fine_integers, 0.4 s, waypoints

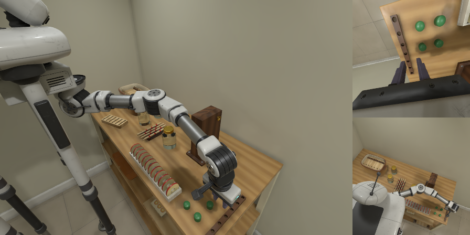R 406 -648 905, 17 -1 -98, 13 99 1, 28. Base. Camera 73 -778 1456, 61 60 -53, 68 -73 -4
40557,-64814,90524,1875,29610,-46,2843,0,0,0

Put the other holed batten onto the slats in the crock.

39847,-67027,88453,1830,29579,-169,2843,-1,-5,4
